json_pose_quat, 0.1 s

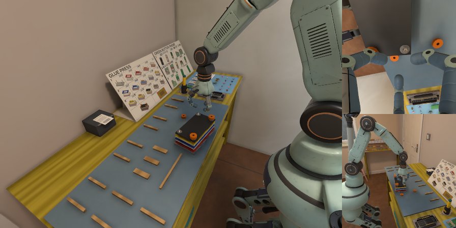R 378 -114 130, 0 -1 -100, 73 -69 1, 43, tips 0 -30 132, 26 14 132, -26 15 133. Base. Camera 160 536 575, 43 -70 -58, -87 -49 -5
{"arm": {"position": [0.378, -0.114, 0.130], "rotation": [0.005, 0.919, 0.395, 0.000], "gripper": 0.043, "thumb": [0.000, -0.030, 0.132], "index": [0.026, 0.014, 0.132], "middle": [-0.026, 0.015, 0.133]}, "base": [0.000, 0.000, 0.000]}

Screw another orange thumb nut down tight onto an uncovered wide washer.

{"arm": {"position": [0.412, -0.123, 0.124], "rotation": [0.005, 0.815, 0.579, 0.001], "index": [0.026, 0.015, 0.132], "middle": [-0.026, 0.015, 0.132]}}
